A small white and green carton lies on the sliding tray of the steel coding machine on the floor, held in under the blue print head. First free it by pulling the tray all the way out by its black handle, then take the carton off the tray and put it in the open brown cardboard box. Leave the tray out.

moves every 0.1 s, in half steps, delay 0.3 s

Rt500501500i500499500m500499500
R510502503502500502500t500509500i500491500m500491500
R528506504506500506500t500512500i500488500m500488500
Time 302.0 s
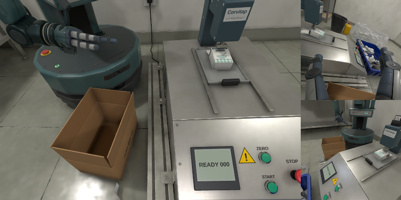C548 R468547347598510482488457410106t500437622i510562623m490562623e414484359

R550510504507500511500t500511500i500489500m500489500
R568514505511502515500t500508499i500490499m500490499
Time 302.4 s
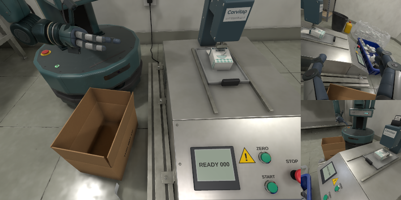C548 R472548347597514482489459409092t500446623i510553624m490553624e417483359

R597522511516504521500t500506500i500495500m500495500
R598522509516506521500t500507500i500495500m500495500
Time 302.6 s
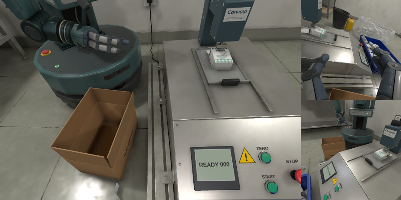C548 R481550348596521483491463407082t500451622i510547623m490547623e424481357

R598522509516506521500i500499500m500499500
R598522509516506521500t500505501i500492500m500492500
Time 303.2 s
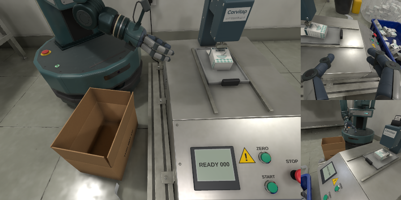C548 R513558351587547485494480402061t500461623i510536623m490536623e460475361

R598522509514508521500t500503500i500498500m500498500
R598522507514508521500t500495501i500506501m500506501
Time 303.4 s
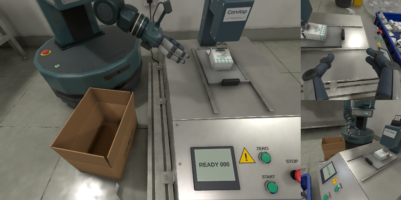C548 R524561352582555487494485401061t500461622i510536623m490536623e472473365

R592518507512508521500t500490501
R578516508511508519500
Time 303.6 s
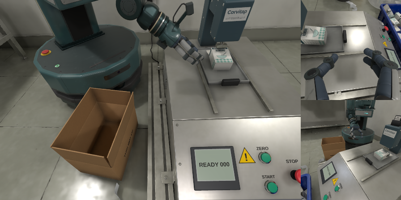C548 R535564353577562488492491401043t500471621i510528622m490528622e483473371

R560512505507508515500
R542508503505506508500
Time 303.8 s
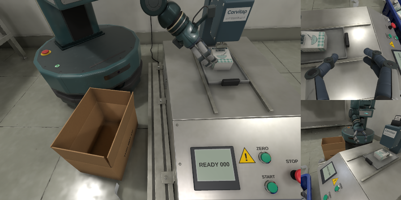C548 R546567354572569490490496401053t500466622i510533623m490533623e492473375

R524504502504502504500
hold
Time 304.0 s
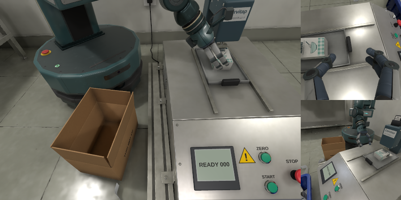C548 R554569355566574490487499401059t500463622i510536623m490536623e498474378

hold
hold
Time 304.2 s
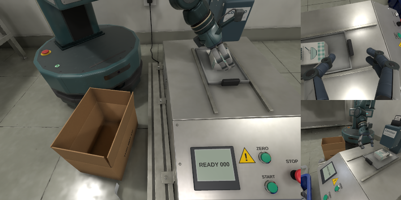C548 R558570355564576491485500401060t500462622i510536623m490536623e501476380

hold
hold
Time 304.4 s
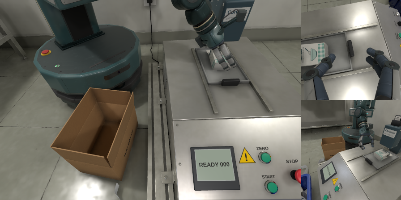C548 R558570355564577491485500401060t500462622i510536623m490536623e502476380

R498496500
hold
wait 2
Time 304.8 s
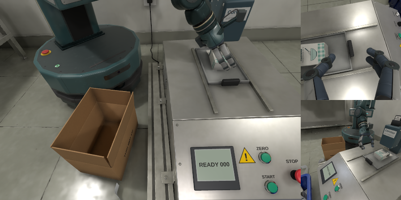C548 R558570355564577491485500401060t500462622i510536623m490536623e502476380

R498504500
R498518500e500518500
R500534500e500536502
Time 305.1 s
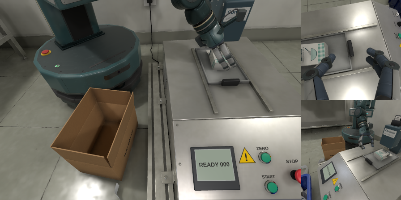C548 R558570355564577491485500401060t500462622i510536623m490536623e502476380

R500544502e502546500
R500542500e502546500
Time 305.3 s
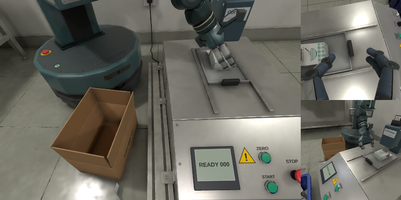C548 R558570355564577491485500401060t500462622i510536623m490536623e502476380

R498536500e500536500
R498522502e500526502
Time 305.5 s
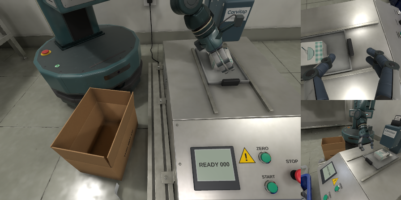C548 R558574355564577491485500401060t500462622i510536623m490536623e502480380

hold
hold
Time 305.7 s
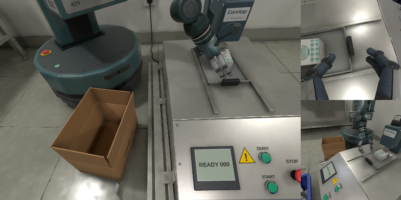C548 R558579355564576491485500401060t500462622i510536623m490536623e502485379

hold
hold
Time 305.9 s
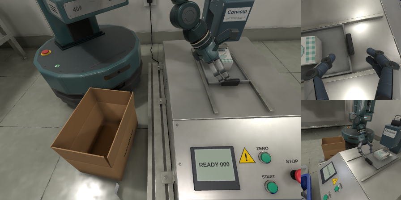C548 R558582355564577491485500401060t500462622i510536623m490536623e502488380

R510516497t500503500i500497500m500497500
R522534498t500512500i500488500m500488500
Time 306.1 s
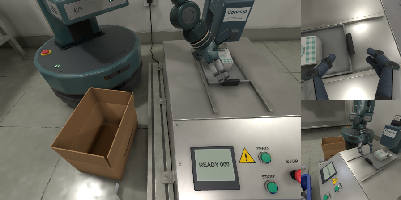C548 R558582355564576491485500401060t500462622i510536623m490536623e502488380

R526540498t500512500
R524536498t500503500i500498500m500498500
